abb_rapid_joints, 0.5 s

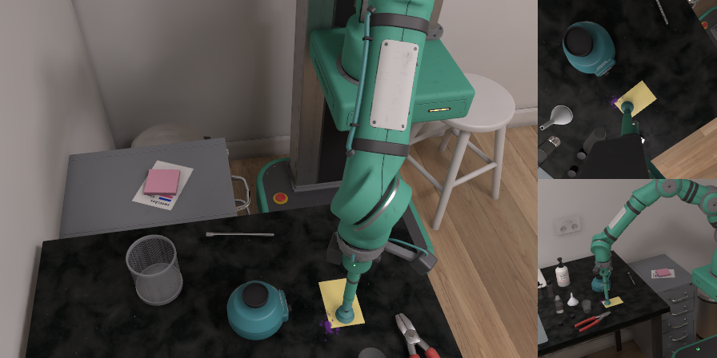R joints 21 28 24 84 -13 50 86, 596 -200 752, 1 0 -100, -87 50 -1, 40. Torso joints 491. Camera 997 -400 1571, -66 11 -74, 16 99 0
MoveAbsJ [20.6,28.5,23.7,84.2,-12.9,50.3,85.8], vmax, fine, tool0;
g_MoveTo 40.0;
Set_torso [491.4];

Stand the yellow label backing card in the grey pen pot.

MoveAbsJ [20.6,29.2,23.9,83.8,-12.8,50.0,85.8], vmax, fine, tool0;
